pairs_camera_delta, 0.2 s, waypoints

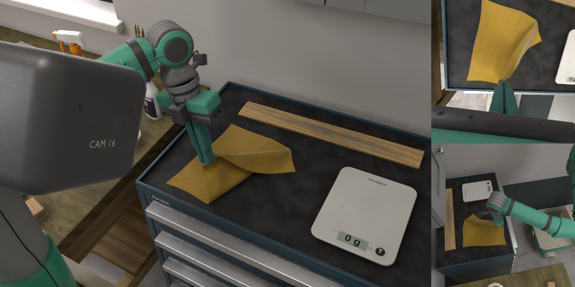R -20 29 948, 24 77 59, 82 17 -55, 2. Camera 1744, -8 -72 -69

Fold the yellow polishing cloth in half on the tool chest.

position x=+0 y=+0 z=+1 rotation rx=+0.3 ry=-0.8 rz=+0.2 grip=+2
